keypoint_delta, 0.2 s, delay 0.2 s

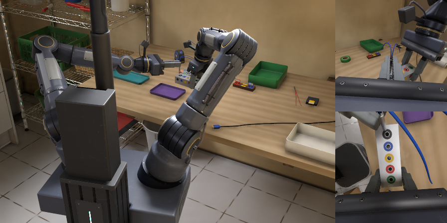R 108 766 1552, -20 97 16, 62 0 79, 40. L 36 694 1595, 95 10 29, 29 0 -96, 5. Base. Camera 1706, 0 50 86, 100 1 0

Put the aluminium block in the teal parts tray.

R497498499523500533475500471 L500503500499499505502499496 B500500500
